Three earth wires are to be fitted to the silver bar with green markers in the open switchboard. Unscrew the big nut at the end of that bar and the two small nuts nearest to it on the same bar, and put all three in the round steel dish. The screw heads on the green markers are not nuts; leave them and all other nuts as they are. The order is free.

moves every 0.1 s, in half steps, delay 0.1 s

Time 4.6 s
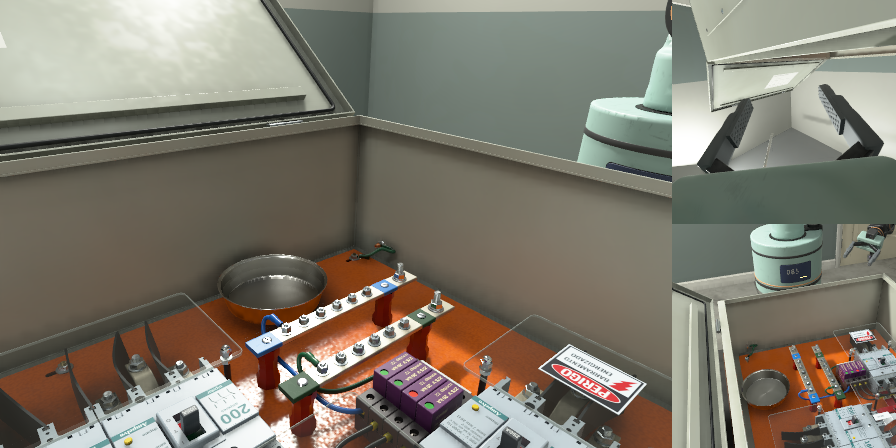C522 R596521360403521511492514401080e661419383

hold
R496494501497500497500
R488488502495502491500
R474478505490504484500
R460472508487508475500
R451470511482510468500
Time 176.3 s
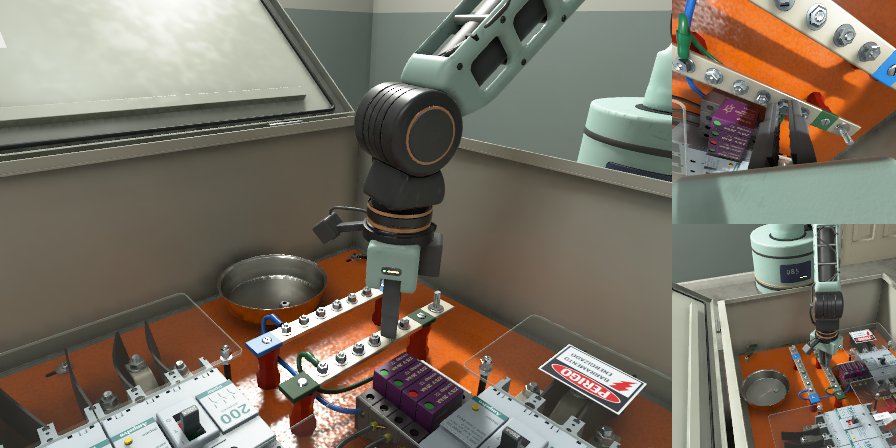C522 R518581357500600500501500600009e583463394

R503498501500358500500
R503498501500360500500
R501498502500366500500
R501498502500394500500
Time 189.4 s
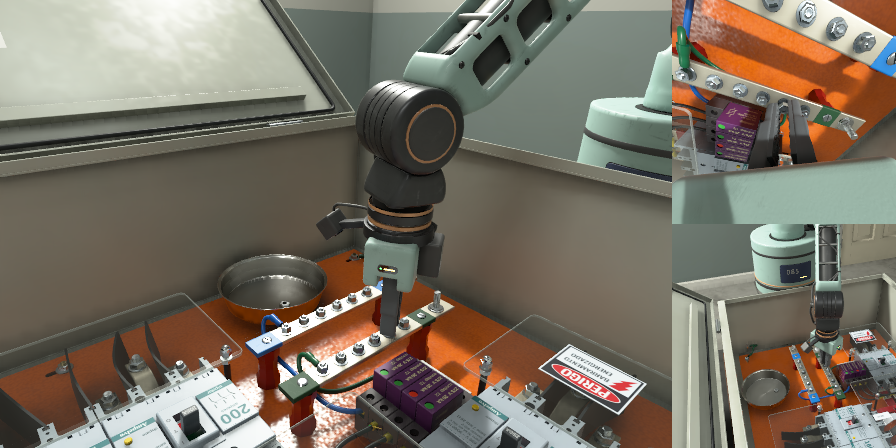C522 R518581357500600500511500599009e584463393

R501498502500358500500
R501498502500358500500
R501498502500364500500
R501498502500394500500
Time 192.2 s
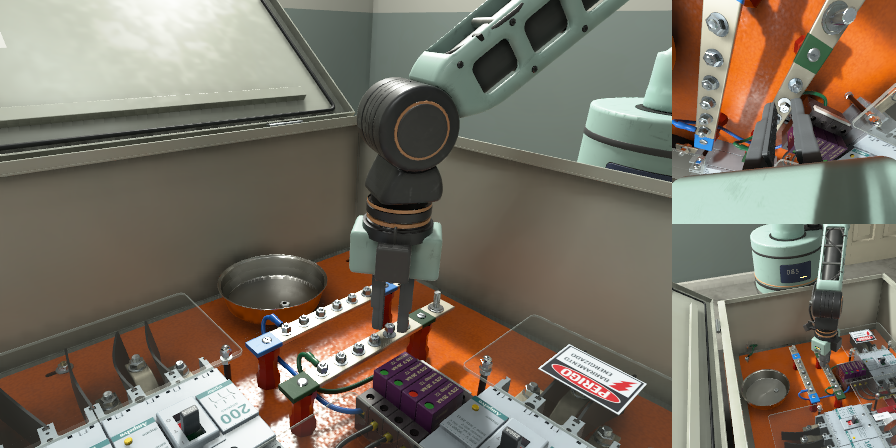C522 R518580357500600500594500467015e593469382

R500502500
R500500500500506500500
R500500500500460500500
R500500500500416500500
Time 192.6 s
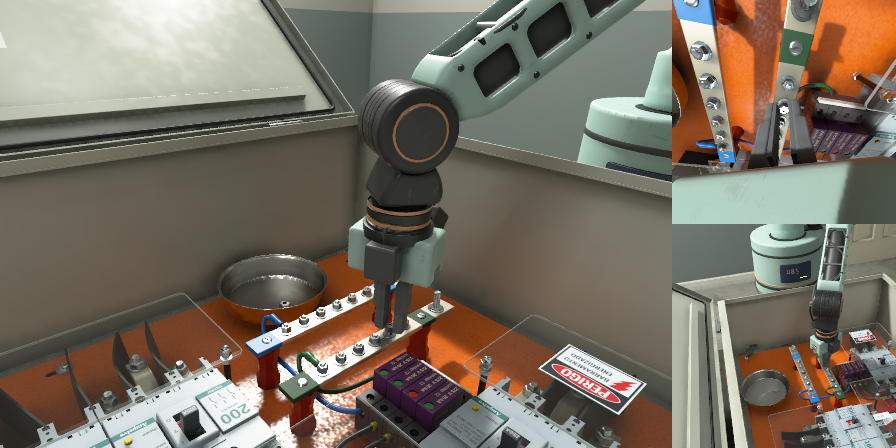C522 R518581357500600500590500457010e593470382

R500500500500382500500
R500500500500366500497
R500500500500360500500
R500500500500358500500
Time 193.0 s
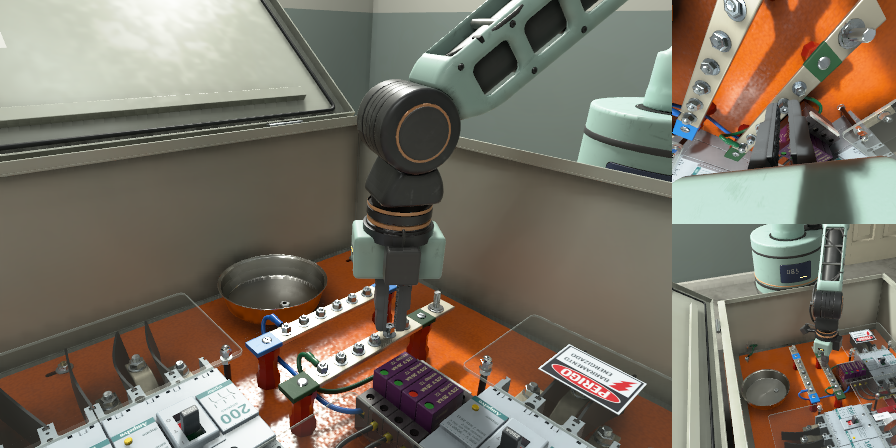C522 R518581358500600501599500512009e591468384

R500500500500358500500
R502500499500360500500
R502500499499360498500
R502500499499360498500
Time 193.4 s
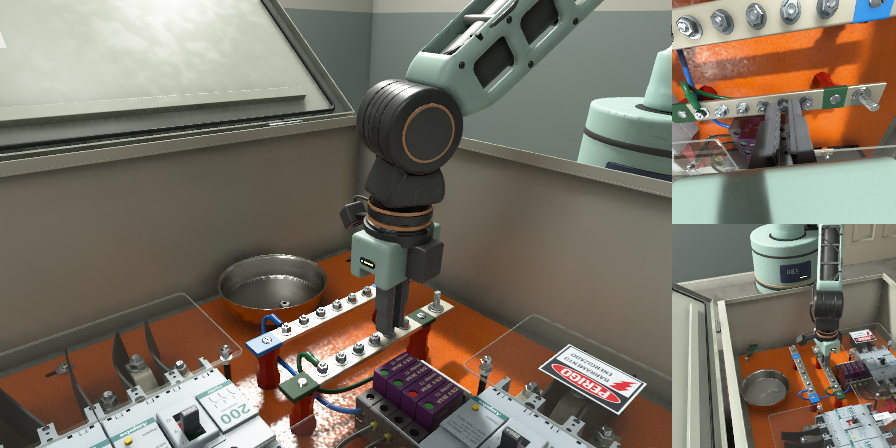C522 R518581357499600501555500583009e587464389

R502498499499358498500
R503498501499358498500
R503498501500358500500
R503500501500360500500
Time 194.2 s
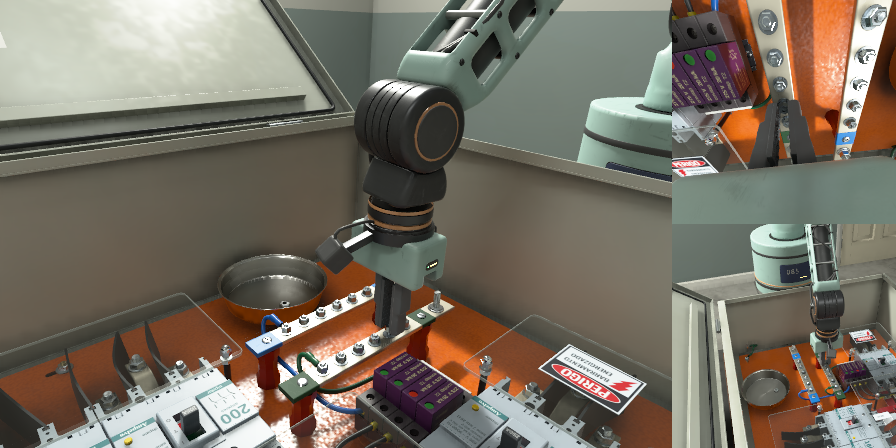C522 R518581357500600500421500562009e579462400

R501498502500462500500
hold
hold
R501500502
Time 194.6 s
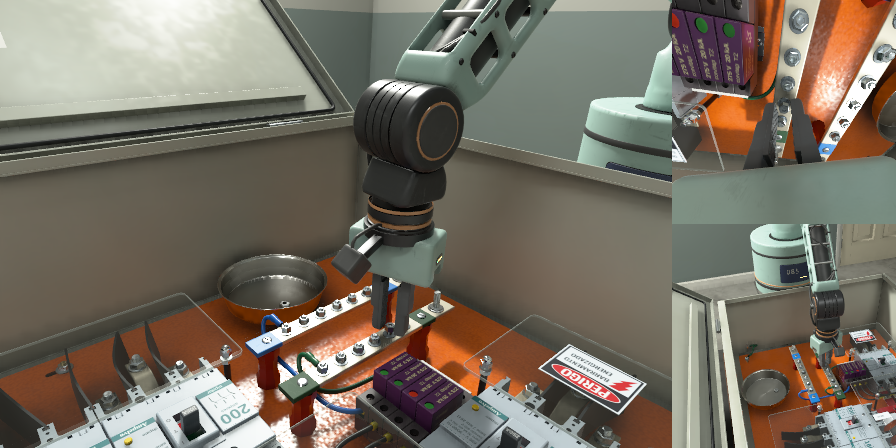C522 R518581357500600500412500548015e578461401

hold
hold
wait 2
R500498500500544500500
R500498500500586500500
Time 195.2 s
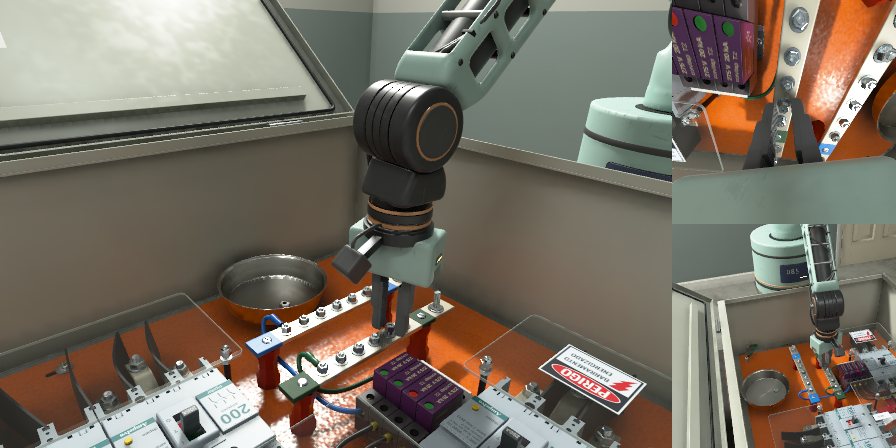C522 R518581357500600500414500551015e578462401

R500498500500622500500
R502498499500636500500
R501496502500640500500
R500494500500642500500
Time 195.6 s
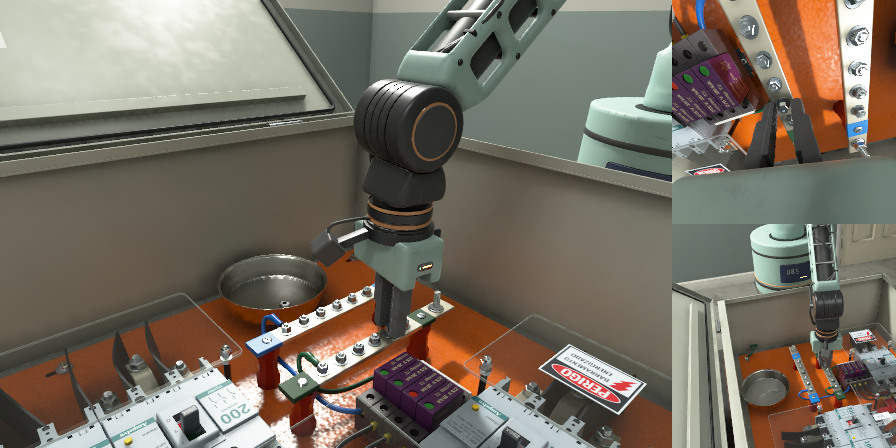C522 R518581357500600500465500594015e582462396

R500496500500642500500
R500496500500642500500e531512461
R502498499500642500500
R500498500500642500500
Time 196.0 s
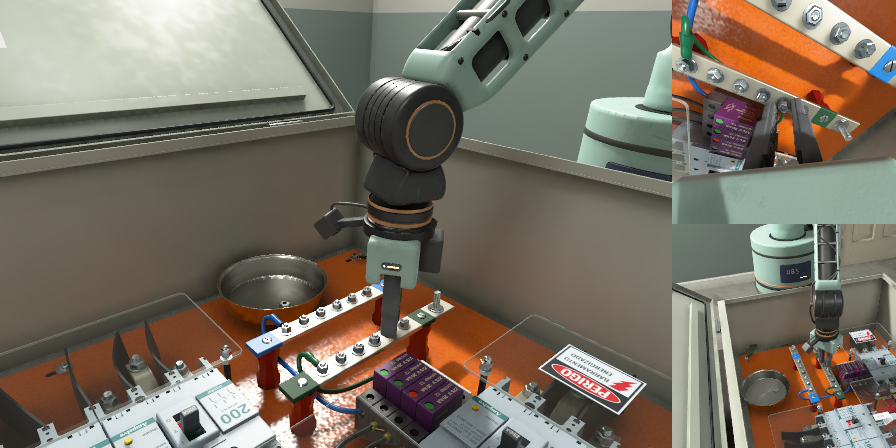C522 R518580357500600500540500591015e586463390

R500500500500642500500
R500500500500640500500
R500498500500640500500
R500498500500640500500
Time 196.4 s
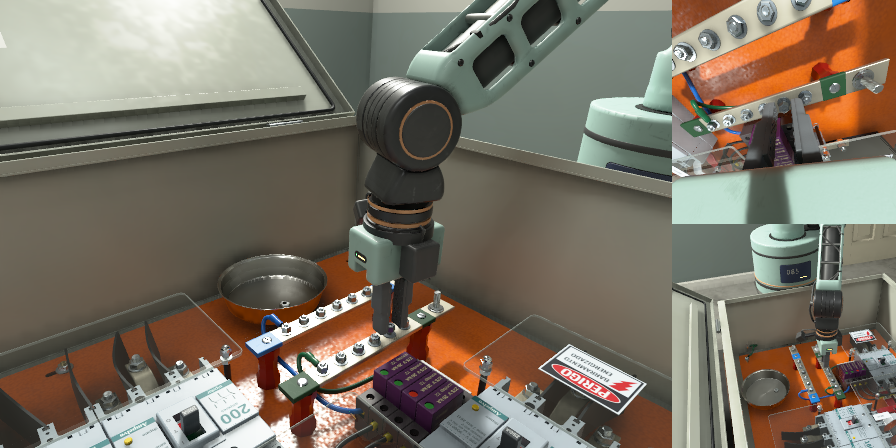C522 R518580357500600500592500538015e590466386

R503500501500642500500
R500502500500636500500
R500502500500608500500
R500502500500572500492
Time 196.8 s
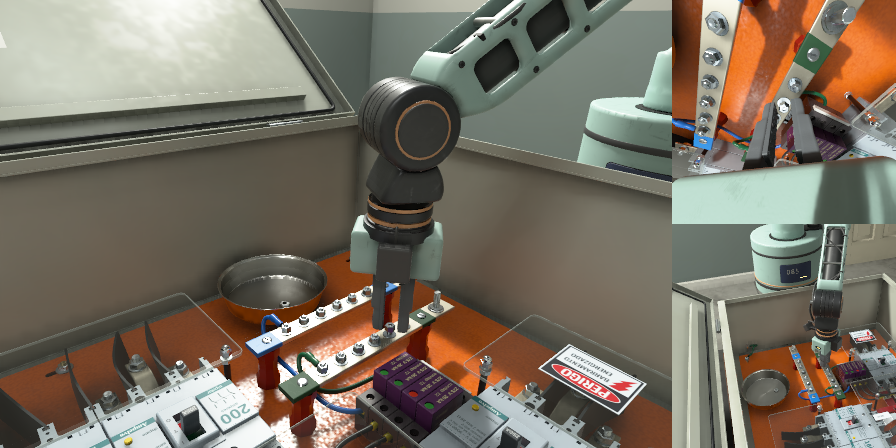C522 R518580357500600500594500467015e593469382

hold
R500500500500506500500
R502500499500460500500
R500500500500416500500
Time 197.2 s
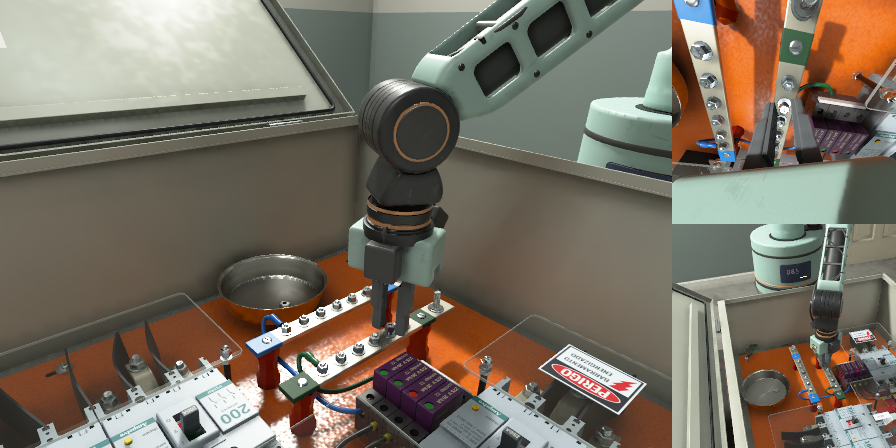C522 R518581357500600500590500457010e593469382

R500498500500382500500
R500498500500366500500
R500498500500360500497
R500498500500358500497
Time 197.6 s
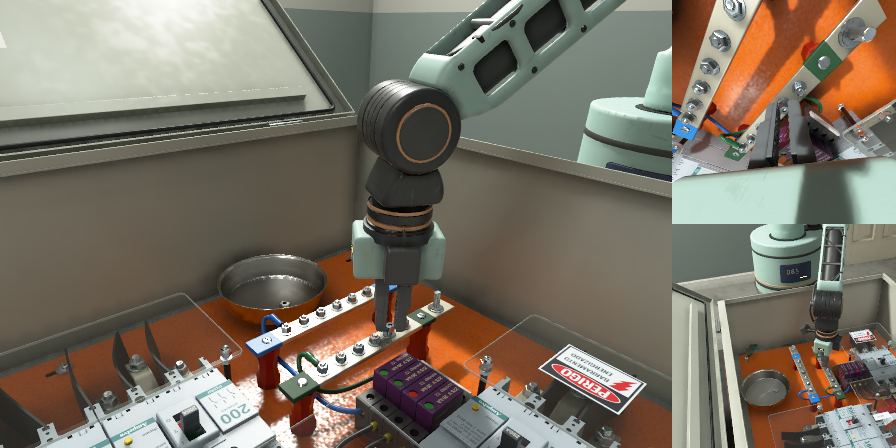C522 R518581357500600500598500522009e590467385

R500498500500358500500
R501498502500358500500e477486525
R501498502500360500500
R501498502499360498500
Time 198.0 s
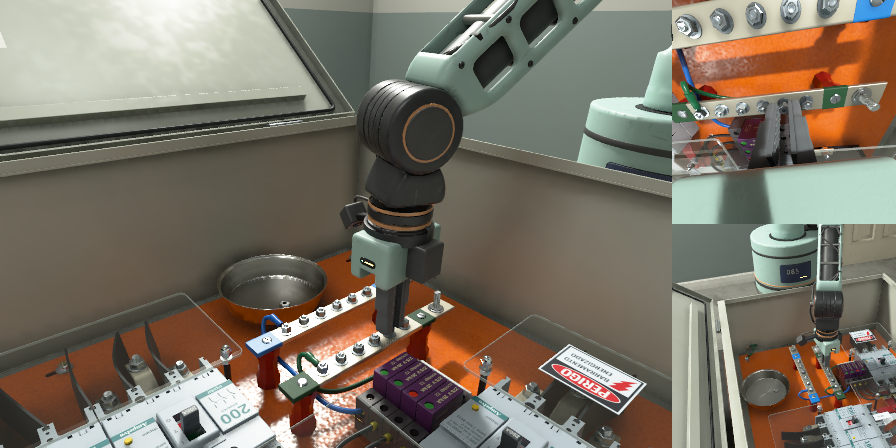C522 R518581357499600500555500583009e587464389

R501498502500360500500
R501498502500358500500
R501498502500358500500
R501498502502358499500
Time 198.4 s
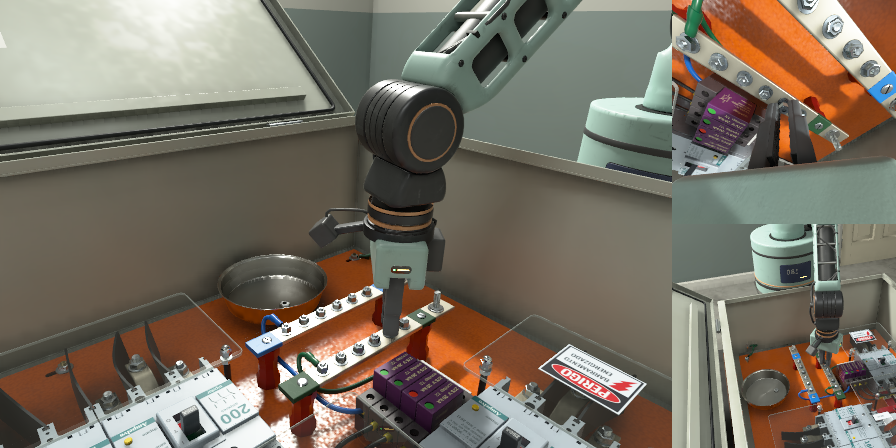C522 R518581357499600500482500598009e583462394

R501498502500358500500
R501498502500364500500
R501498502500394500500
R501498502500430500506
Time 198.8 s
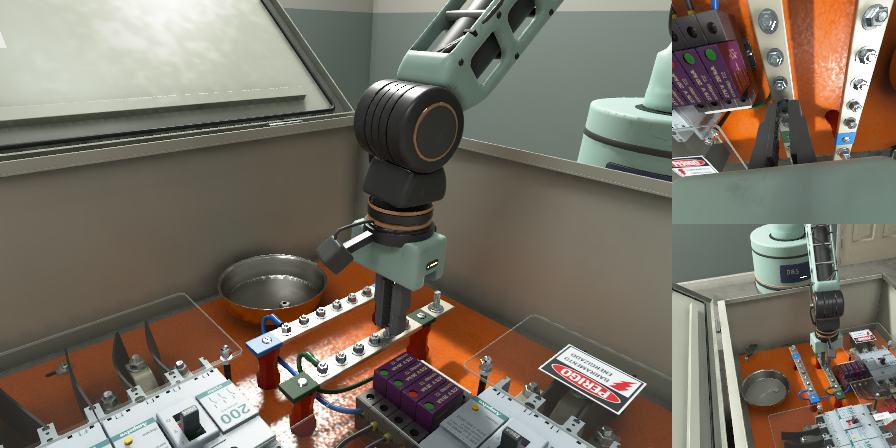C522 R518581357500600500421500562009e579462399

R501498502500464500500
hold
hold
hold
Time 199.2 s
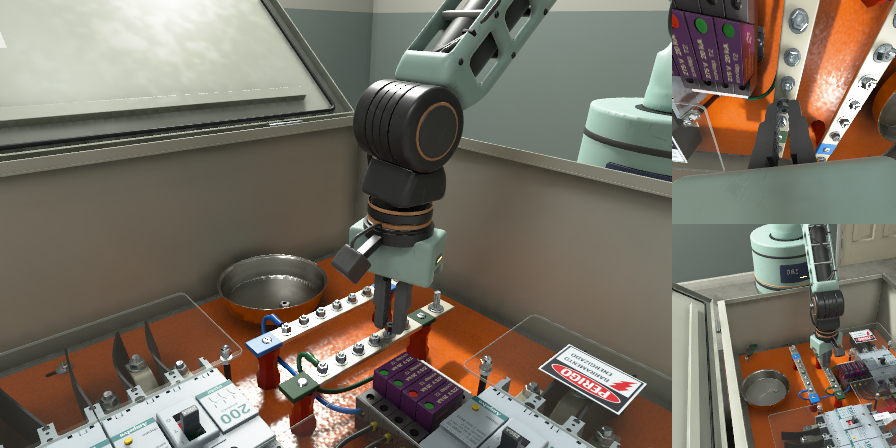C522 R518581357500600499412500548016e578461401

hold
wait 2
R500498500500542500500
R500498500500584500500
R502498499500622500500
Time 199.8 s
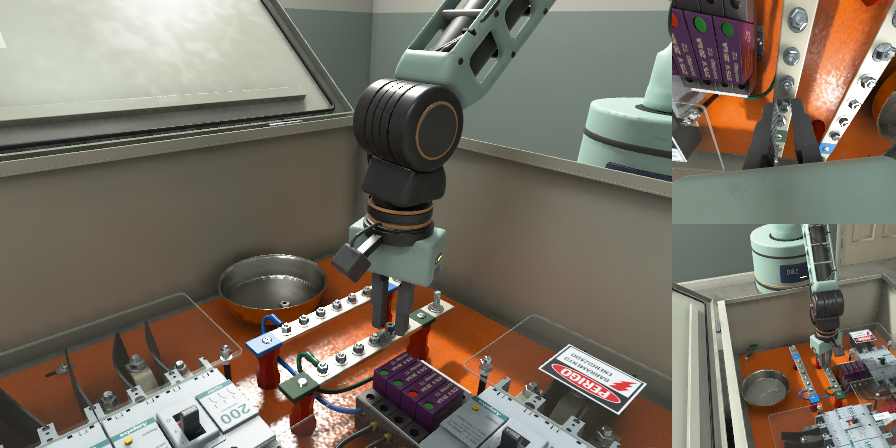C522 R518581358500600500417500556015e579461400

R502500499500636500500
R501498502500640500500
R500496500500642500500
R500496500500642500500
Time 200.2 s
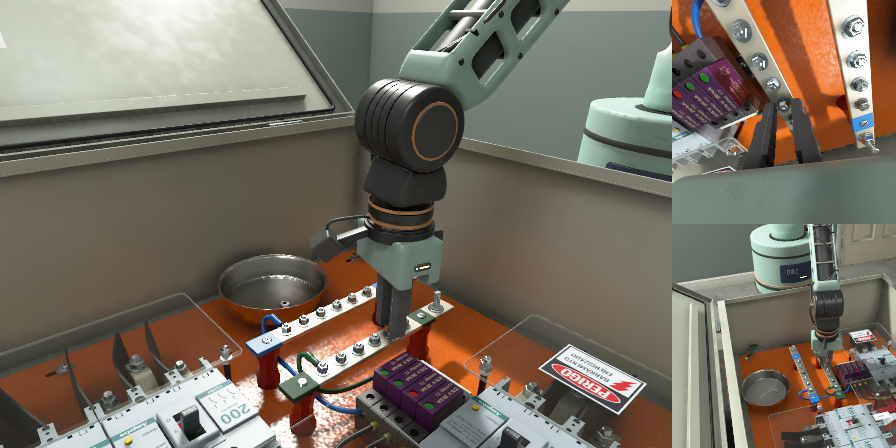C522 R518581358500600500474500597015e583462394

R500496500500642500500
R500498500500642500500
R500498500500642500500
R500498500500642500500
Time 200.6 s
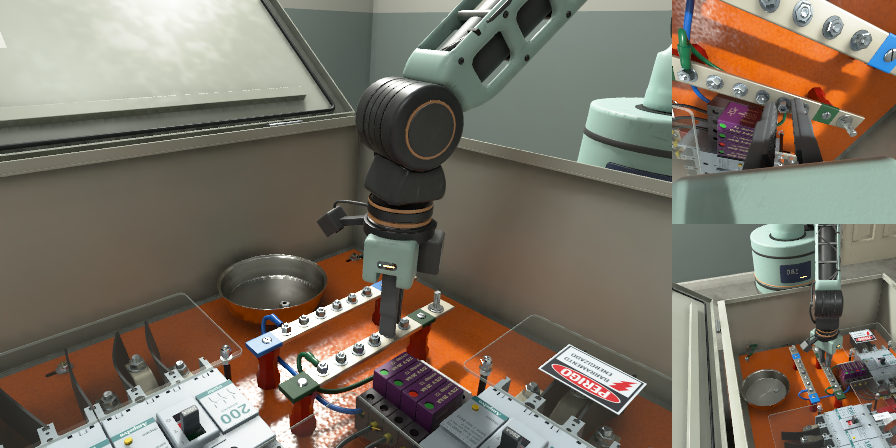C522 R518580357500600500549500587015e587464389

R502500499500640500500e530518466
R500498500500640500500
R500500500500642500500
R500502500500642500500
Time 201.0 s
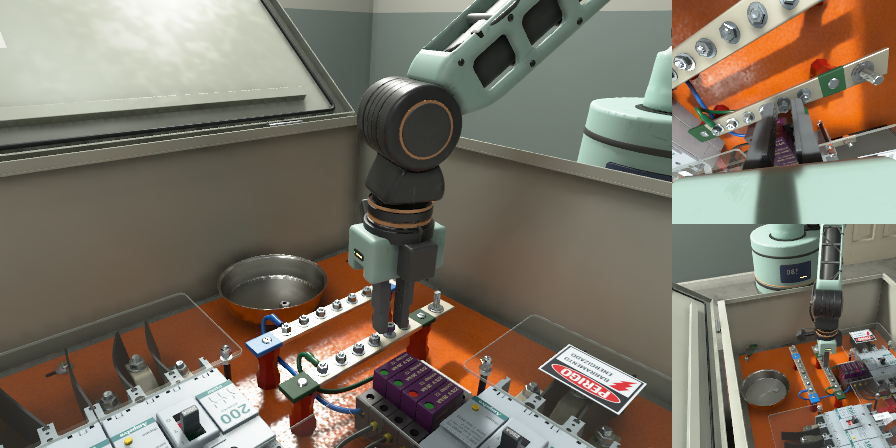C522 R518580357500600500592500538015e590466386

R501502502500636500500
R502500499500606500500
R500500500500572500492
hold
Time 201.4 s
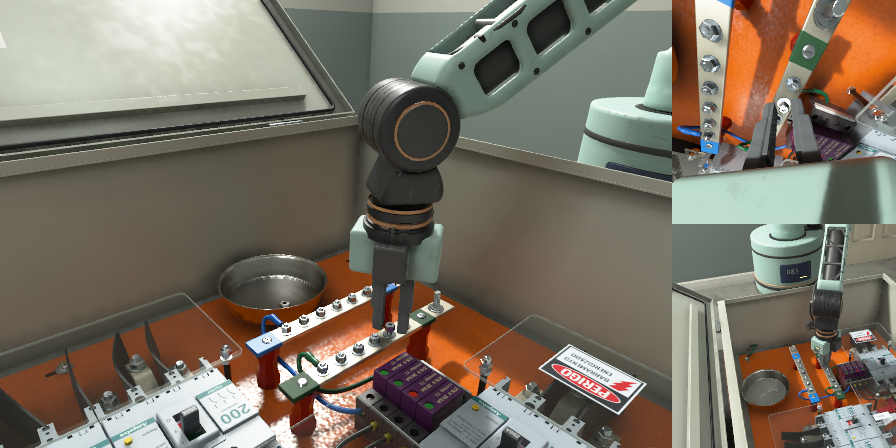C522 R518581357500600500594500467015e593469382

R500500500500506500500
R500498500500460500500
R501498502500414500500
R500498500500382500500
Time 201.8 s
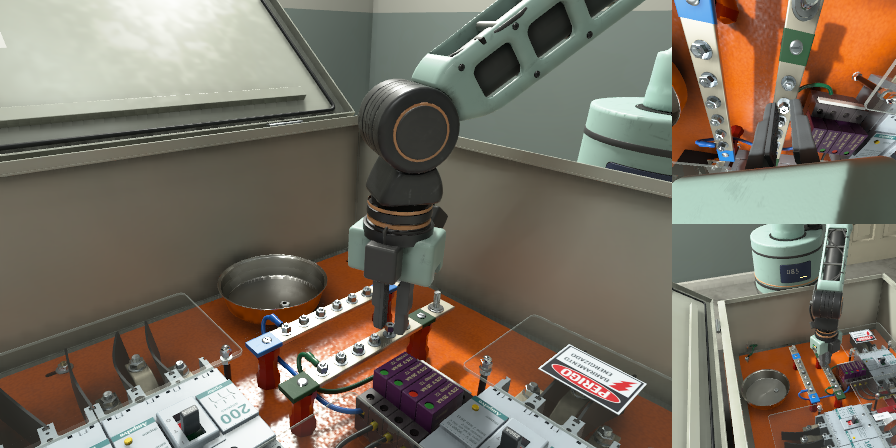C522 R518581357500600500592500462010e593469382

R500498500500366500500
R500498500500362500497
R500498500500360500497
R500498500500358500500
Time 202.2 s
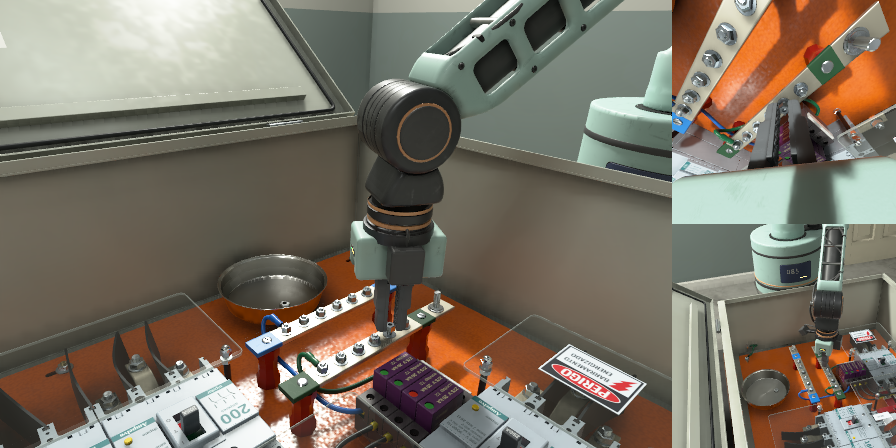C522 R518581357500600500595500531009e590466386

R500498500500358500500
R500498500500358500500
R501498502499358498500
R503498501499360498500e478490527
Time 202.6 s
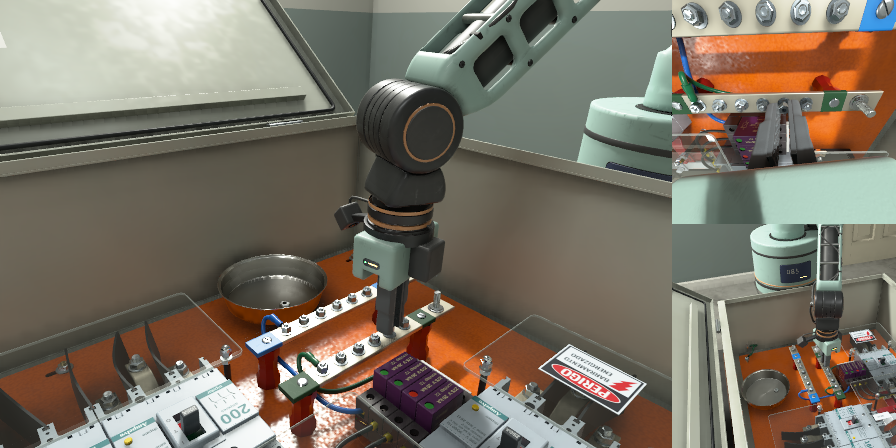C522 R518581357499600500547500588009e586464391

R503498501499360498500
R501498502500360500500
R501498502500358500500
R501498502500358500500
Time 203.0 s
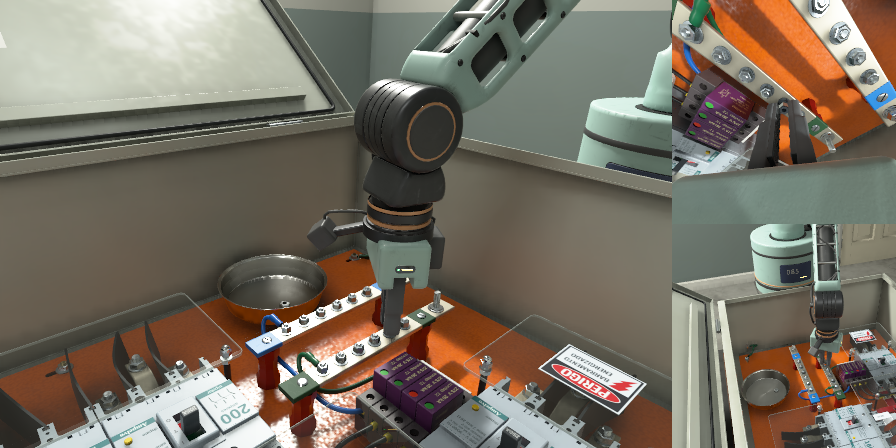C522 R518581357500600500483500598009e583463394

R501498502500364500500
R501498502500394500500
R501498502500428500506
hold
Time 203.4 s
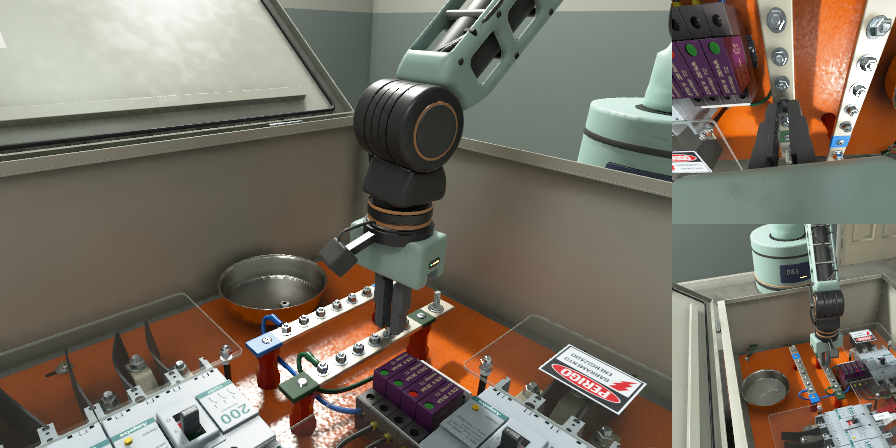C522 R518581357500600500418500558009e579462399

R501498502500484500500
hold
hold
hold
